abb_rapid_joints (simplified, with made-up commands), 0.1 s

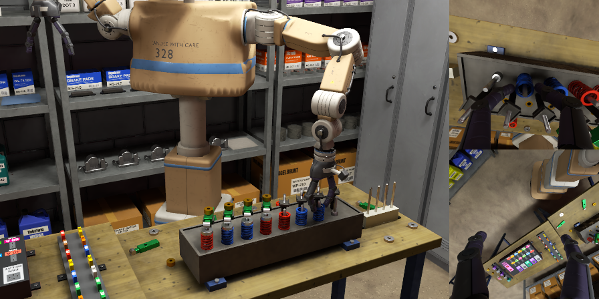R joints -12 146 31 111 -71 53 53, 311 -354 1362, 0 0 -100, 0 100 0, 126, tips 0 -74 146, 0 74 147. L joints 83 63 -123 84 -50 1 -107, 327 498 947, 0 0 -100, 78 -63 0, 34, tips 0 26 146, 0 -24 146. Torso joints 702. Base. Camera 1574 528 1582, -91 -23 -35, -25 97 0
T_ROB_R: MoveAbsJ [-11.7,146.4,31.1,110.8,-71.3,53.0,52.8], v10, fine, tool0;
T_ROB_R: g_MoveTo 126.1;
T_ROB_R: Set_thumb [0.0,-74.4,146.1];
T_ROB_R: Set_index [0.0,73.6,146.7];
T_ROB_L: MoveAbsJ [82.7,62.5,-123.1,83.7,-50.2,0.8,-106.5], v10, fine, tool0;
T_ROB_L: g_MoveTo 33.6;
T_ROB_L: Set_thumb [0.0,26.2,145.6];
T_ROB_L: Set_index [0.0,-24.0,146.2];
Set_torso [702.5];
Set_base [0.0,0.0,0.0];

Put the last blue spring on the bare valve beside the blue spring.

T_ROB_L: g_MoveTo 45.3;
T_ROB_L: Set_thumb [0.0,31.6,145.6];
T_ROB_L: Set_index [0.0,-29.9,146.3];
Set_base [0.0,-0.1,0.0];
